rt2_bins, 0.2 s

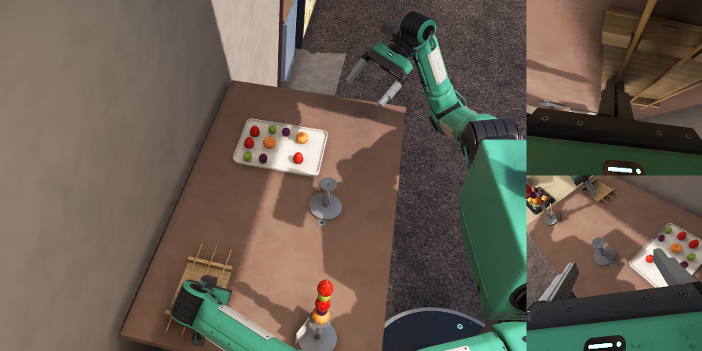R 349 -455 298, 62 52 -59, 64 -77 -1, 110. L 735 -6 22, -16 -62 -76, 97 -25 0, 2. Base. Camera 608 678 1228, 1 -66 -75, -100 -2 0

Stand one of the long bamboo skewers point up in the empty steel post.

0 128 128 128 128 128 128 0 128 128 128 128 128 128 254 128 128 128
